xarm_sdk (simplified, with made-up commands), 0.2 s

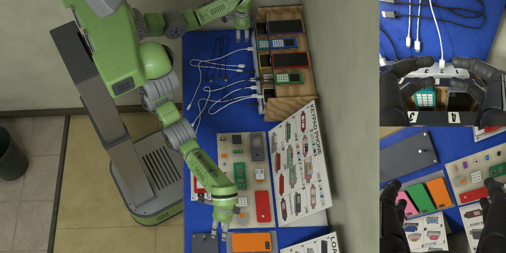R 99 -601 1006, 0 0 -100, 70 71 0, 126, tips 18 -74 147, 18 74 147, -18 74 147, -18 -74 147. L 601 114 935, 2 0 -100, 45 89 1, 24, tips 18 20 131, 18 -20 131, -18 -20 131, -18 20 131. Base. Camera -124 -968 2527, 17 44 -88, 88 -47 -6
right.set_servo_cartesian([98.5, -600.9, 1006.4, -179.9, 0.1, 135.4])
right.set_gripper_position(850)
right.move_thumb(18.4, -73.9, 146.7)
right.move_index(18.4, 73.7, 146.7)
right.move_middle(-18.4, 73.7, 146.7)
right.move_ring(-18.4, -73.7, 146.7)
left.set_servo_cartesian([600.6, 114.2, 934.9, 179.7, 0.9, 153.4])
left.set_gripper_position(159)
left.move_thumb(18.4, 19.8, 130.6)
left.move_index(18.4, -19.8, 131.0)
left.move_middle(-18.4, -19.8, 131.2)
left.move_ring(-18.4, 19.6, 130.8)
base.move(0.0, 0.0, 0.0)

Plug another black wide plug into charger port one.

right.set_servo_cartesian([98.2, -600.8, 1006.6, -179.9, 0.1, 135.4])
right.move_index(18.4, 73.6, 146.7)
right.move_middle(-18.4, 73.6, 146.7)
right.move_ring(-18.4, -73.6, 146.7)
left.set_servo_cartesian([590.5, 114.1, 970.3, 179.8, 0.4, 144.9])
left.set_gripper_position(160)
left.move_thumb(18.4, 19.5, 130.7)
left.move_index(18.4, -20.0, 130.9)
left.move_middle(-18.4, -19.9, 131.1)
left.move_ring(-18.4, 19.8, 130.7)
base.move(0.2, -0.1, 0.0)
